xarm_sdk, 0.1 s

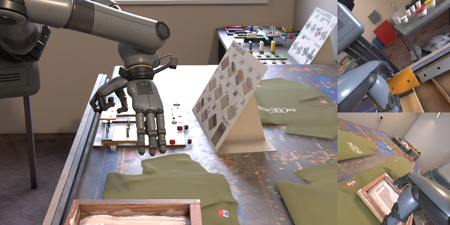R 320 -478 192, 0 1 -100, -17 -99 -1, 96, tips 17 -13 122, 29 106 123, 6 107 125, -18 107 121. L 369 69 76, 0 0 -100, 98 -20 0, 28, tips 17 -16 108, 27 -77 108, 6 -45 64, -14 -43 56. Base. Camera -84 -1615 657, 35 88 -32, 93 -37 0
right.set_servo_cartesian([320.3, -478.3, 191.9, -179.6, 0.3, -9.6])
right.set_gripper_position(850)
right.move_thumb(16.9, -12.7, 121.9)
right.move_index(29.1, 106.0, 123.5)
right.move_middle(5.6, 107.0, 124.6)
right.move_ring(-18.0, 106.8, 121.1)
left.set_servo_cartesian([369.2, 68.9, 75.6, -179.8, -0.2, 78.7])
left.set_gripper_position(248)
left.move_thumb(16.9, -16.1, 108.0)
left.move_index(26.7, -76.6, 108.4)
left.move_middle(5.6, -44.6, 63.8)
left.move_ring(-13.5, -42.7, 56.5)
base.move(0.0, 0.0, 0.0)

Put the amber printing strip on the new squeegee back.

right.set_servo_cartesian([320.3, -478.4, 191.5, -179.6, 0.3, -9.5])
left.set_servo_cartesian([351.7, 48.3, 71.5, -179.7, 0.0, 78.9])
left.set_gripper_position(115)
left.move_thumb(17.3, -23.3, 106.3)
left.move_index(25.7, -69.5, 106.3)
left.move_middle(5.6, -44.7, 63.8)
left.move_ring(-13.4, -42.7, 56.4)
